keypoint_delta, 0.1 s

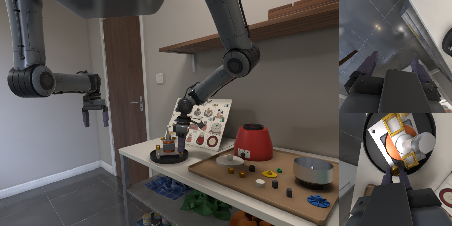R 41 306 925, -12 99 5, 25 -2 97, 22. L -367 176 958, 0 100 0, 98 0 -20, 94. Base. Camera 365, -1 14 99, 100 5 0

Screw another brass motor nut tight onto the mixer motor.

R498501501487497513513502487 L500500500
